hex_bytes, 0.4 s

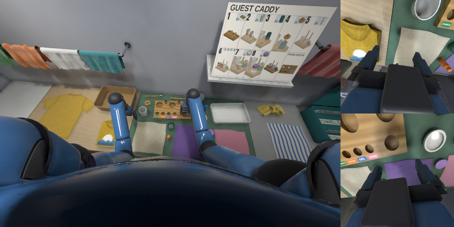R 136 761 410, 0 100 0, 100 0 -7, 94. L -294 731 357, 0 100 0, 100 0 -7, 94. Base. Camera 902, 0 88 47, 100 0 0

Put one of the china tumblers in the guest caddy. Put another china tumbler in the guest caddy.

8008008008008008000008008008008008008000009028C27FF
